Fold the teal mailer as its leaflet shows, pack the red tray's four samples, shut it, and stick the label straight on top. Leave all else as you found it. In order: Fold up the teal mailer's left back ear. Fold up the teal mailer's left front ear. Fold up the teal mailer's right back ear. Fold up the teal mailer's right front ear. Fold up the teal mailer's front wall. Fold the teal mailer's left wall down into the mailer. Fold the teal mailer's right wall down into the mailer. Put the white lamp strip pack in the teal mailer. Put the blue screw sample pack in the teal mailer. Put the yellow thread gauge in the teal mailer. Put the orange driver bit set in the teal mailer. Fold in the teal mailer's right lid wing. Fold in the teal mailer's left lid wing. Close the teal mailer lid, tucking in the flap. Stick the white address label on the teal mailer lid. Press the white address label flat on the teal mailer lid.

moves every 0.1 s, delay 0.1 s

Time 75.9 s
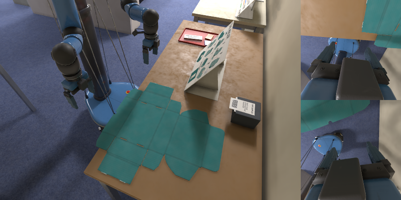C549 R426647381500600500451500413094e405611454 L500653464500600500451500413094e467606537

hold
R506500511498500499500
R515500527496500498500
R520499538496500498500
R522499541497500499500
R516500530
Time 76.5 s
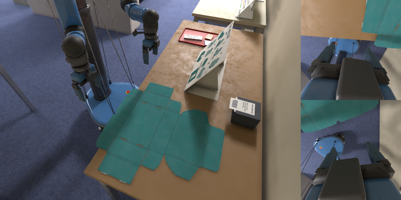C549 R434646395502600494451496413094e403614468 L500653464500600500451500413094e467606537

R507500512500500499500
hold
hold
hold
hold
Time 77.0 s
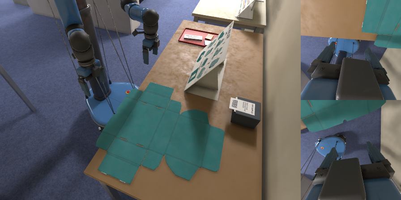C549 R436647398503600494451496413094e402614470 L500653464500600500451500413094e467606537

hold
R500499502
hold
hold
hold
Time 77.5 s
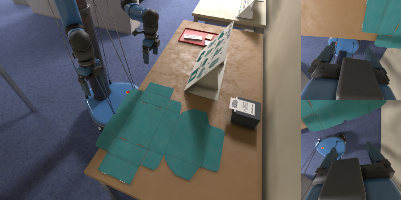C549 R436646398503600494451496413094e402614470 L500653465500600500451500413094e467606537

B500498500
B500494501
B500489501
B500484502
B500478503
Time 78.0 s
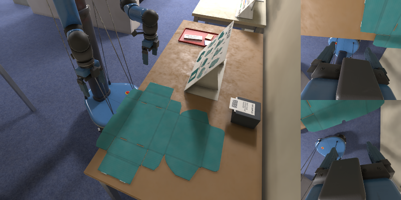C549 R435646396503600494451496413094e401614468 L498653462500600500451500413094e466606534

B500473503
B500468503
B500464504
B500460505
B500456505
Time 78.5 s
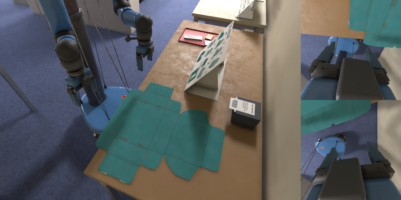C549 R427646379503600494453496412094e392614450 L490653446500600500453500412094e456606518

B500453505
B500450506
B500447506
B500446506
B501445506
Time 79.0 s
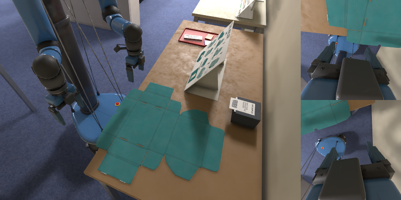C549 R418646357503600494454496411094e383614430 L479653426500600500455500411094e446606499

B501444507
B500444507
B500445506
B500445506
B500447506
